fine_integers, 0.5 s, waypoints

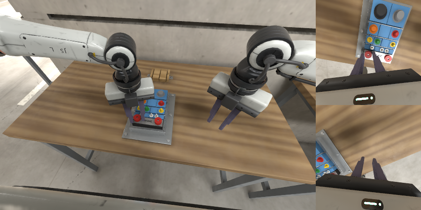R 390 -171 112, 0 0 -100, -61 -79 0, 32. L 396 109 87, 0 0 -100, 29 -96 0, 31. Base. Head 5 52. Camera 145 7 490, 62 6 -78, 10 -100 0
38995,-17070,11232,29730,-10130,39,3218,39586,10881,8714,31065,4652,8,3094,0,0,0,952,8990

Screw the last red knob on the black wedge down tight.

38998,-17065,11242,29731,-10131,38,3218,39591,10956,8707,31193,3661,-6,1894,10,14,-1,947,8989
